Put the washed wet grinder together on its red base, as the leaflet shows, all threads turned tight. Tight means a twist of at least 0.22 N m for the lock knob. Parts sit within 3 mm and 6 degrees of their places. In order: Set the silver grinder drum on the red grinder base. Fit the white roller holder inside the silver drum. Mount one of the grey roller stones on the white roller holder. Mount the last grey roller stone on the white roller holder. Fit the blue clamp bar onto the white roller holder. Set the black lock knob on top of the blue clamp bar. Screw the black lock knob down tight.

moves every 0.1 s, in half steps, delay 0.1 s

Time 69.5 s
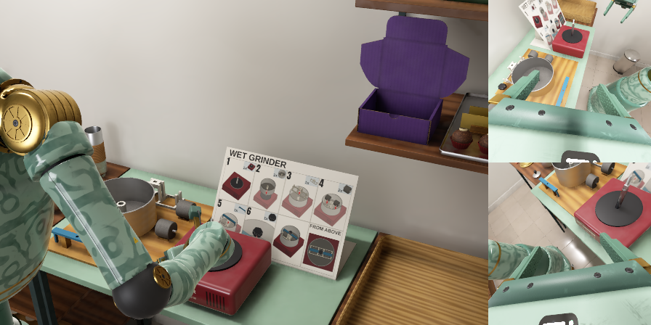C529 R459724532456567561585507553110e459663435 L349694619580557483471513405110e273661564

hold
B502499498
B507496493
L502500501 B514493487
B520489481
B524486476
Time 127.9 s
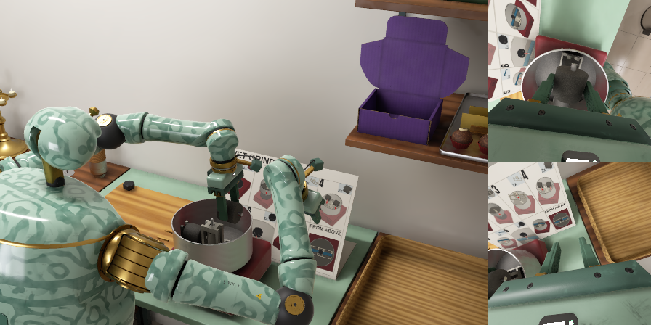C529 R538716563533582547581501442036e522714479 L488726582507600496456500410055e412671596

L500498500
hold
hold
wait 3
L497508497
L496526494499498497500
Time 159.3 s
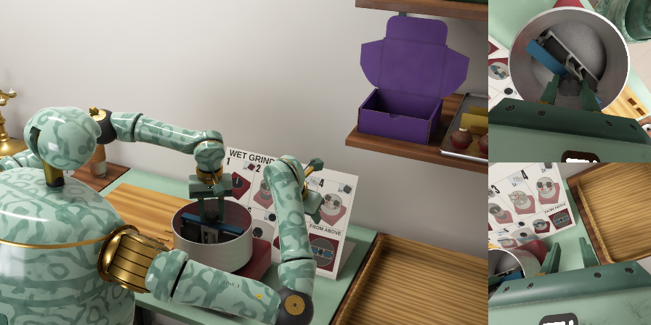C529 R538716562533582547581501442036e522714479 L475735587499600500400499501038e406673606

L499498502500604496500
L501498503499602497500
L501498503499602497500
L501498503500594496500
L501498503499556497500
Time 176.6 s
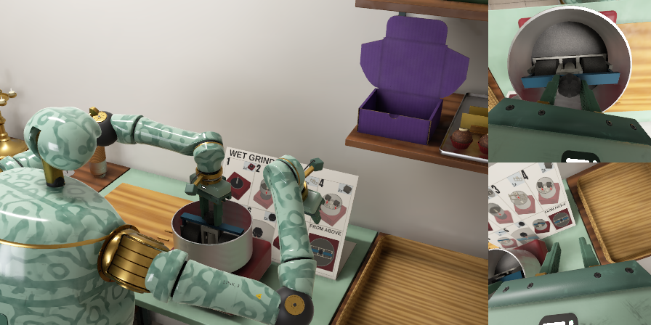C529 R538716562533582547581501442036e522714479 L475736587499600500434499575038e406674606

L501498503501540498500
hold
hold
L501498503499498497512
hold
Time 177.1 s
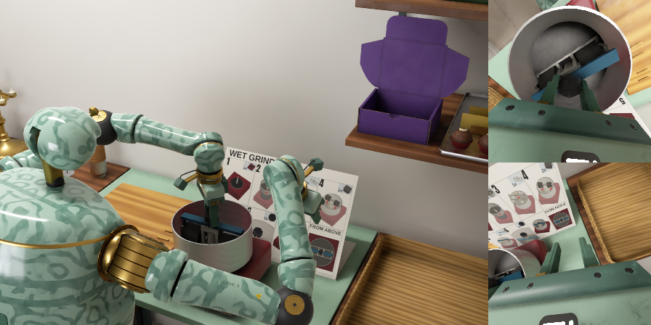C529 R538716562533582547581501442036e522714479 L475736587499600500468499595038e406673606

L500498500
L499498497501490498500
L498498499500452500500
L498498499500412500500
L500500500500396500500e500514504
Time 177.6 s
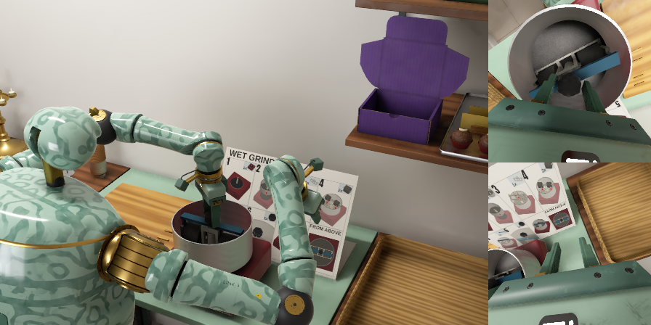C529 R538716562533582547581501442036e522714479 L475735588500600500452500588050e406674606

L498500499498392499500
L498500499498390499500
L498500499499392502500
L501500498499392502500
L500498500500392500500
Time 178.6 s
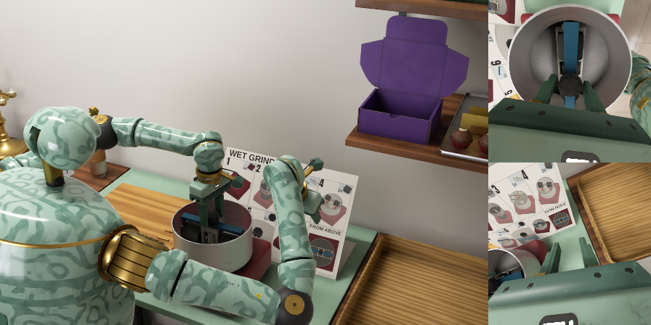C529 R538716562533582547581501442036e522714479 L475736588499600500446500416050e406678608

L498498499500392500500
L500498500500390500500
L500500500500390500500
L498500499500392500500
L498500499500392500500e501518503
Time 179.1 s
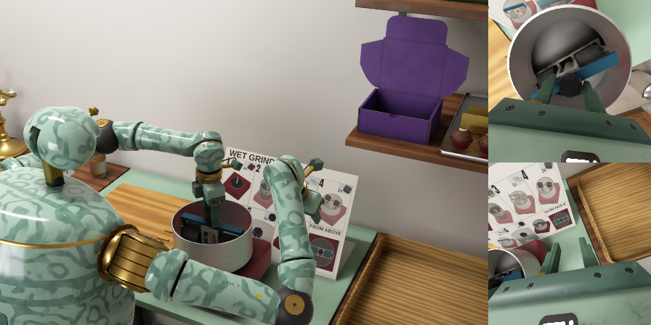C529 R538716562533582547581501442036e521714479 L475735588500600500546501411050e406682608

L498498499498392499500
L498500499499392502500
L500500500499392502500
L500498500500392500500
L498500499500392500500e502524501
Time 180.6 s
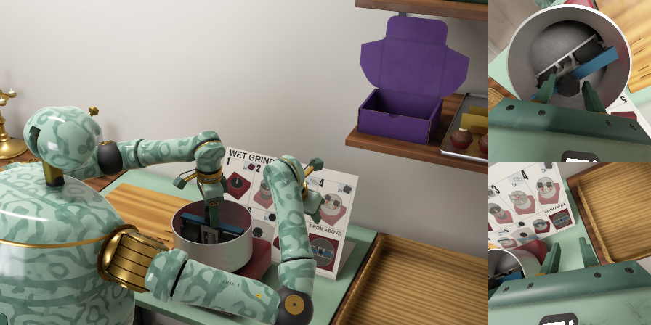C529 R538716562533582547581501442036e521714479 L475735588500600500471500596050e408697608

hold
L498498499500502500460
L500500500500502500460
L499500502500500500460
hold
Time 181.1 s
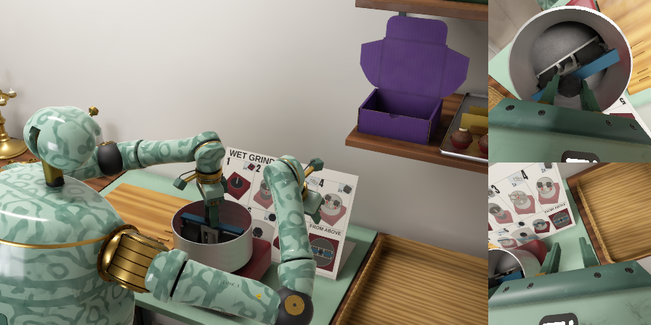C529 R538716562533582547581501442036e521714479 L475735587500600500468500595038e408697608

L498500504500506500500
L498500504500546500500
L498500504500588500500
L498500504501606498500
L499500502501610498500
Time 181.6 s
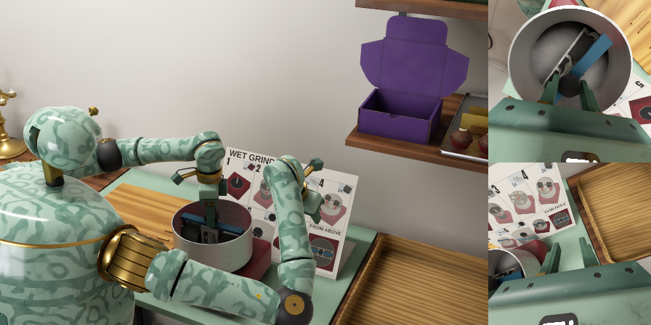C529 R538716562533582547581501442036e521714479 L475735587500600500512500599038e408695608

L499500502503610499500
L499500502503610499500
L499500502503610499500e499484502
L499498502503610499500
L499498502501610498500
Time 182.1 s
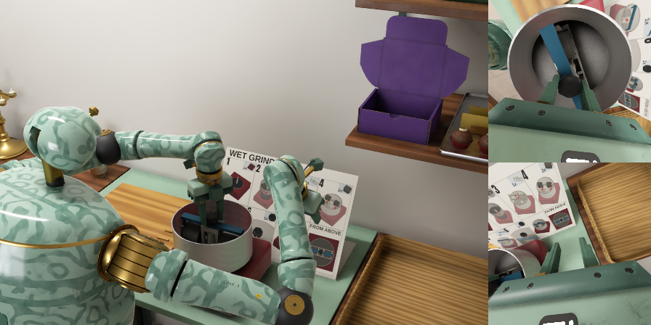C529 R538716562533582547581501442036e521714479 L475736587499600500592501539038e407690609

L499498502501610498500
L499498502502610496500
L497498501502610496500
L497498501502610496500
L497498501501610498500
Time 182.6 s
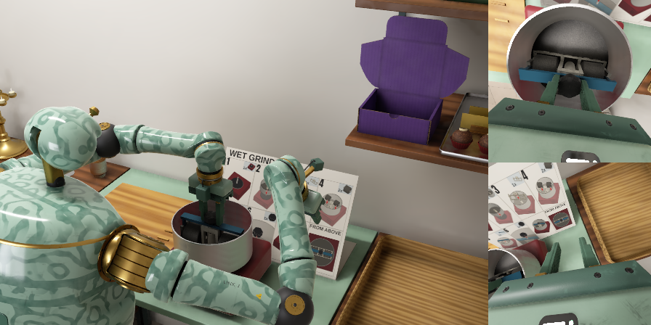C529 R538716562533582547581501442036e522714479 L476736588499600500580501440038e407684609

L497498501501610498500e497490501
L497498501499610497500
L497498501499610497500
L497498501499610497500
L497498501499610497500
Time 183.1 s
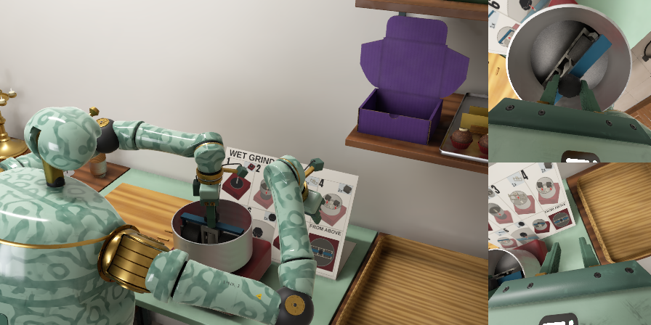C529 R538716562533582547581501442036e522714479 L476736587499600501488501401038e406680608

L497498501500604500500
L497498503500578500500
L497498503500552500500
L497498503500540500500
L498498504500536500500
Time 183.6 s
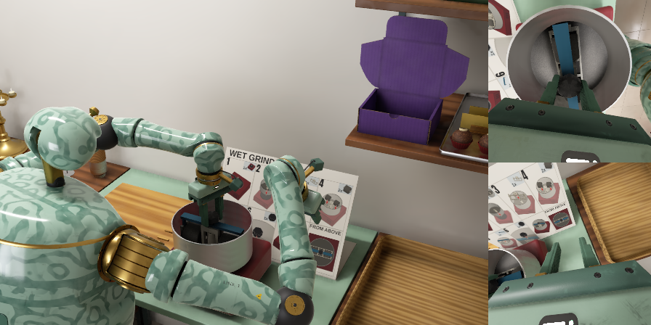C529 R538716562533582547581501442036e522714479 L476736587500600500424500436038e406678608

L498498504500536500500
L498498504500542500500
L498498504500568500500
L498498504501590498500e499498502
L498498504501574498500
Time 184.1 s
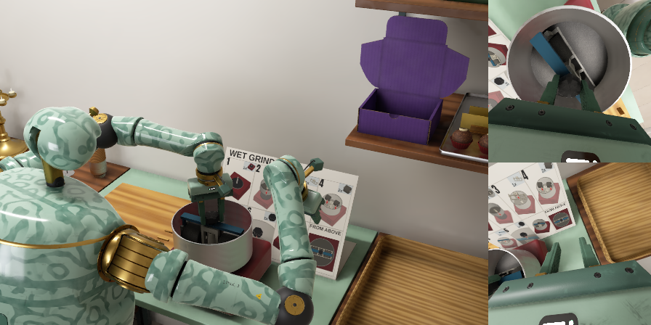C529 R538716562533582547581501442036e522714479 L475736587499600500402499481038e406676607

L498498504501550498500
L498498504501540498500
L498498504501536498500
L500498504501536498500
L500498504501542498500
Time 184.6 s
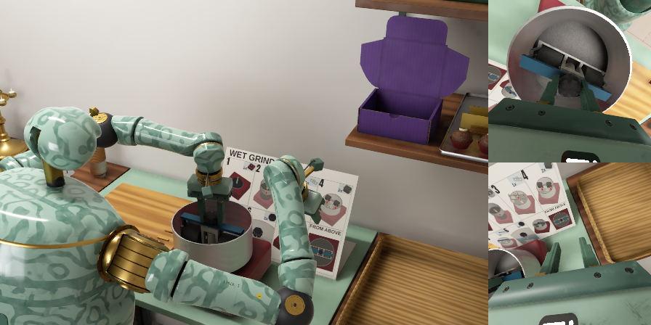C529 R538716562533582547581501442036e522714479 L475736587499600500404499527038e406676607

L500498504501568498500
L501498503501594498500
L501498503501606498500
L501498503501602498500
L501498503501564498500
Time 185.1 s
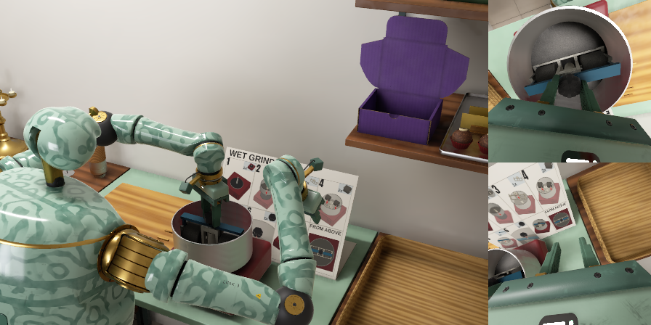C529 R538716562533582547581501442036e522714479 L475736587499600500451499587038e406674606

hold
hold
L501498503499500497500
hold
L501498503499500497512
hold
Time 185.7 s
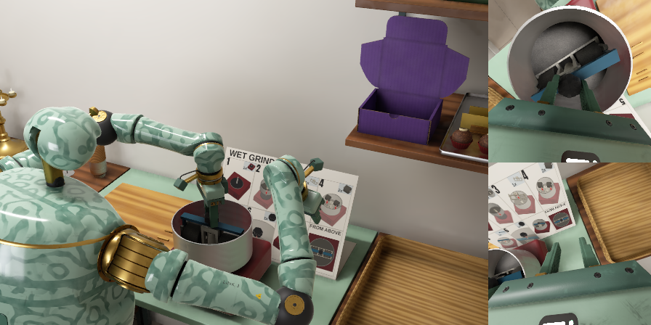C529 R538716562533582547581501442036e522714479 L475736587499600500468499595041e406674606

hold
L499498497501498498500
L499498497500490500500
L500500500500454500500
L500500500500412500500
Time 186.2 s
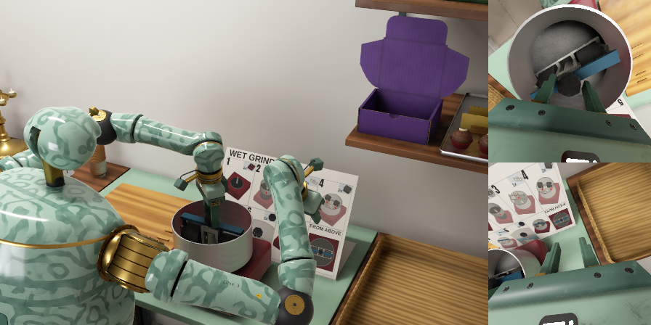C529 R538716562533582547581501442036e522714479 L475736588499600500460499591050e406674606

L498498499498394499500e499510506
L498498499498392499500
L500500500500392500500
L498500499499392502500
L498500499499392502500
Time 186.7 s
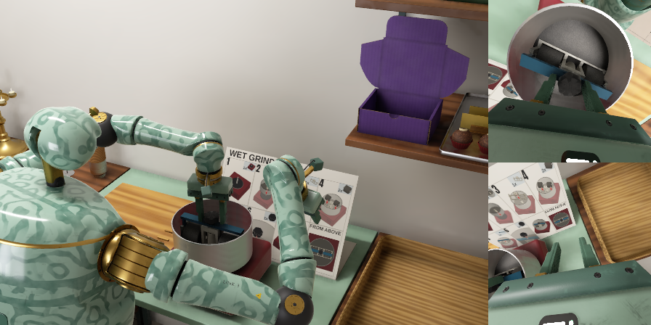C529 R538716563533582547581501442036e522714479 L475736588500600500401500515050e406676607

L500498500500392500500e500516504
L498498499500392500500
L498500499500392500500
L498500499500392500500
L500498500500392500500
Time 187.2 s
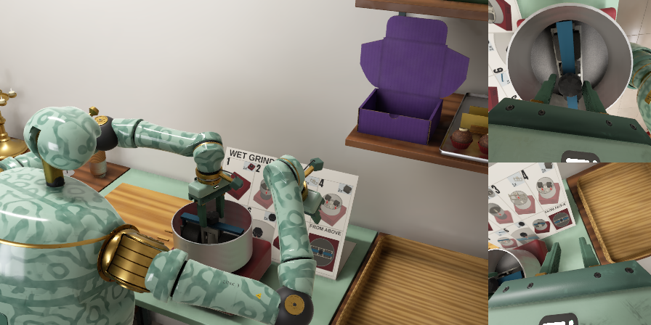C529 R538716562533582547581501442036e522714479 L475736588499600500437500422050e406679608

L500498500500392500500
L498500499500392500500
L498500499500392500500
L498500499500390500500e501518503
L500498500500392500500
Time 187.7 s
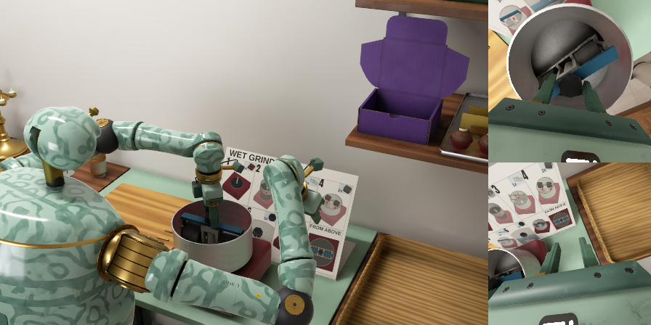C529 R538716562533582547581501442036e522714479 L475736588500600501536501407050e406681609

L498500499500392500500
L498500499500392500500
L498500499499400502500
L500498500500438500500
L500498500500478500500
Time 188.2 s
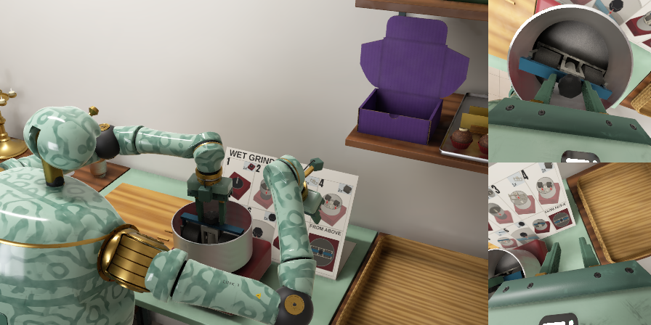C529 R538716563533582547581501442036e521714479 L475736588499600500597501477050e406685609

hold
hold
L499500497500502500460
L499500497500502500460
L498500499500500500461
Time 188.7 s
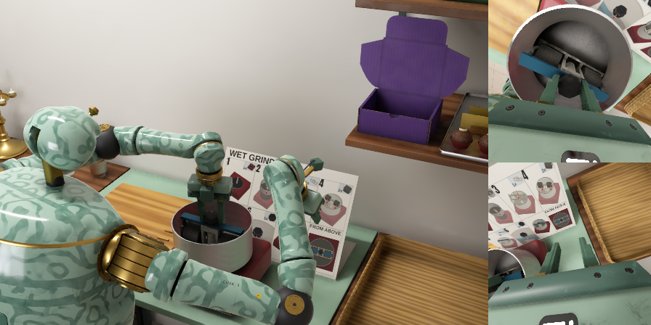C529 R538716562533582547581501442036e521714479 L475736588499600500598501481039e406686609

hold
L498500499500508500500
L498500499500542500500
L498500499500578500500
L498500499500594500500e497492501
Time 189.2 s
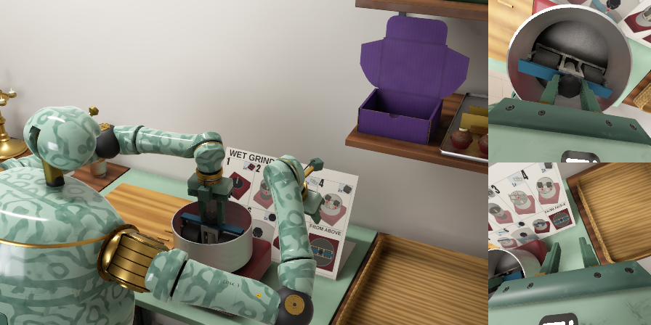C529 R538716562533582547581501442036e521714479 L476736588500600500592501460038e406685609

L496500498501598498500
L496500498501598498500
L496500500500600500500
L496498500500600500500
L496498500501598498500
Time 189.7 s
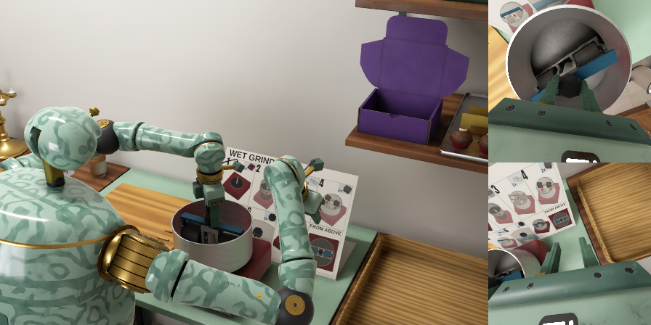C529 R538716562533582547581501442036e522714479 L476736587499600500522500402038e406681608

L496498500501598498500
L495498502500598500500
L497498503500598500500
L497498503500600500500
L497498503501598498500e499498502
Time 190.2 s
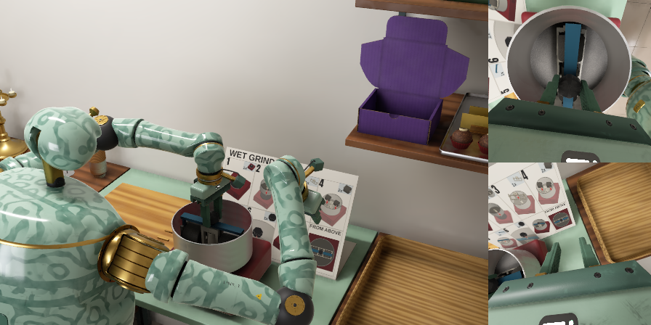C529 R538716562533582547581501442036e522714479 L476736587500600500441500419038e406678608

L497498503501594498500
L498498505501572498500
L498498505501550498500
L498498505501540498500
L498498505501536498500
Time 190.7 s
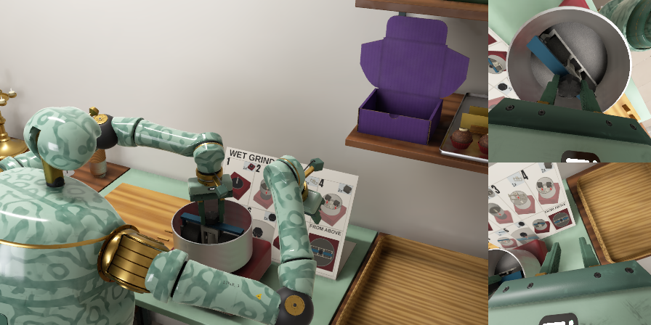C529 R538716562533582547581501442036e521714479 L475736587499600500401499484038e406677607

L498498504501536498500
L500498504501536498500
L500498504501538498500
L500498504501538498500
L500498504501538498500
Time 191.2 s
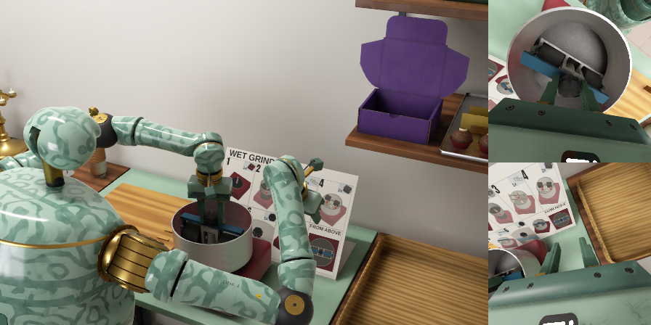C529 R538716562533582547581501442036e522714479 L475736587499600499402499519038e406676607

L500498504501536498500
L500500500500494500500
hold
hold
hold
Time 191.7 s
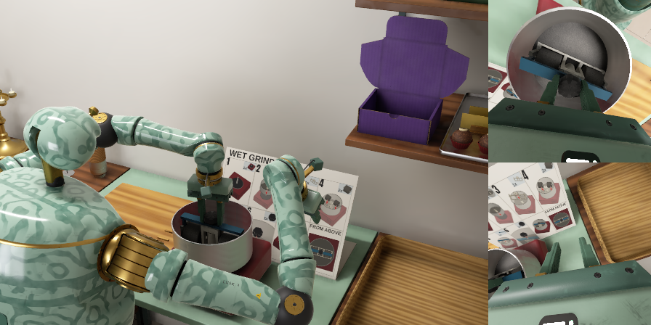C529 R538716562533582547581501442036e522714479 L475736587499600499404499527038e406676607

hold
L500500500500508500500
L500500500500518500500
L500500500500522500500
L500500500500522500500
L500500500500516500500
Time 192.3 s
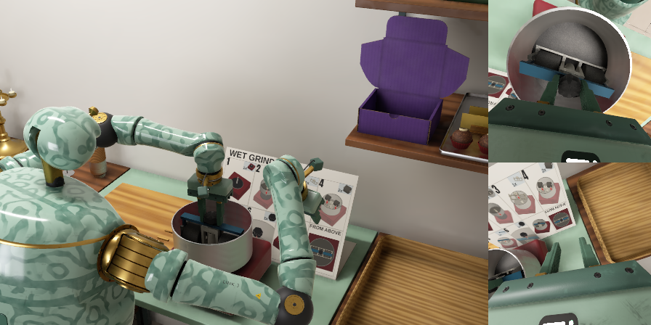C529 R538716562533582547581501442036e522714479 L475736587499600499407499537038e406676607

hold
hold
L500500500500504500522
hold
hold
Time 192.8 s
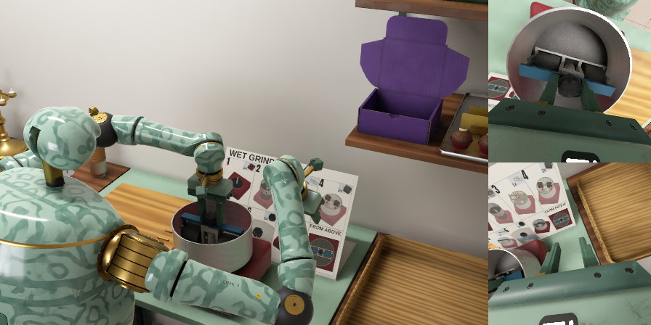C529 R538716562533582547581501442036e522714479 L475736587499600499409499541056e406675606

hold
L498494499
L498478499
L496458500501500498500
L483438508503500493500
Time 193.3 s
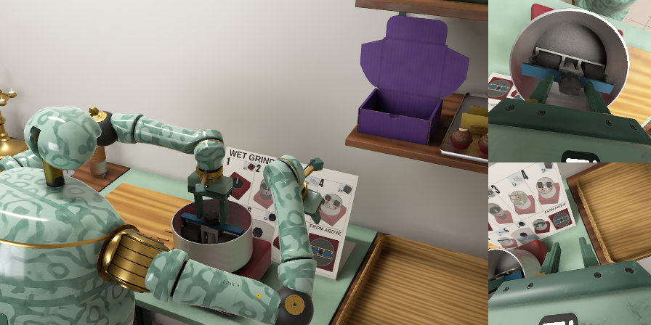C529 R538716563533582547581501442036e522714479 L475733587499600499409499542060e406674606

L465428519507500490500
L440444534510500483500
L423470544513500477500
L416482550515500476500
L416482550516498474500e387494561
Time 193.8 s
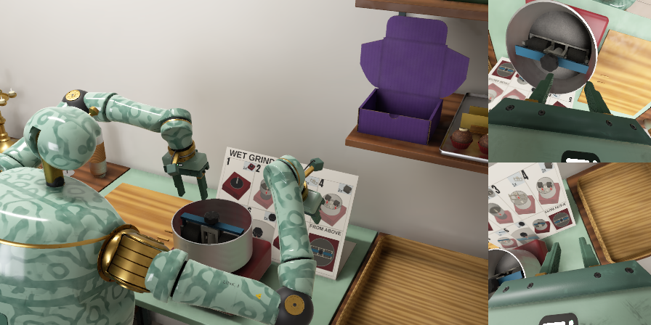C529 R538716562532582547581501442036e521714479 L463720594512599507410508542060e389664618

L416482550514498474500e384504553
L417484548515500476500
L425486543514500480500
L438488535510500483500
L454490528508500488500
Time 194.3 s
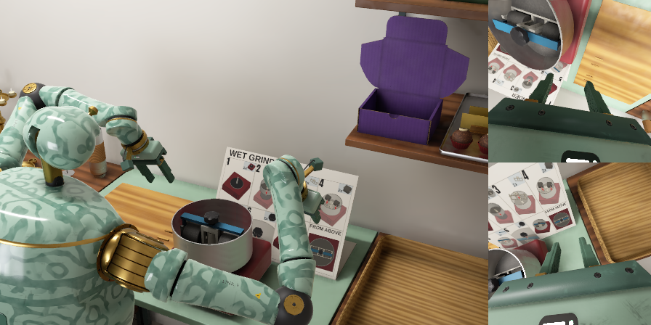C529 R538716562533582547581501442036e521714479 L439715608537590522414525545060e358664630

L470494517506500492500
L486498507
L495498502
hold
hold
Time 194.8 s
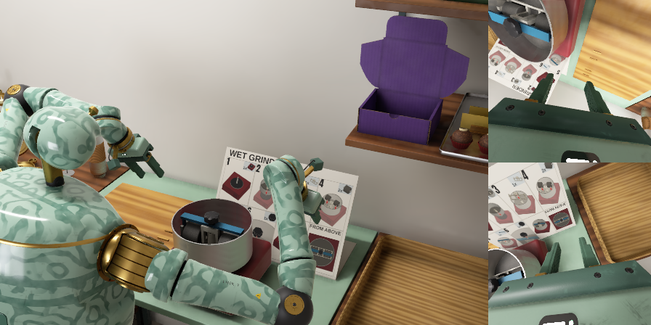C529 R538716562533582547581501442036e521714479 L434714612542587524416528546060e346665632

hold
hold
hold
hold
hold
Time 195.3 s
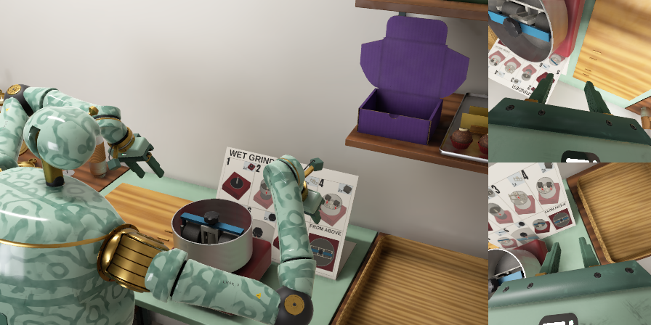C529 R538716562533582547581501442036e521714479 L434714612542587524415528546060e346665632

hold
hold
hold
hold
hold
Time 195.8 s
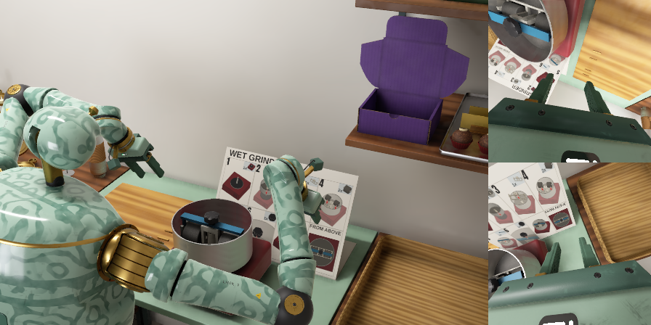C529 R538716562533582547581501442036e521714479 L434714612542587524415528546060e346665632

done
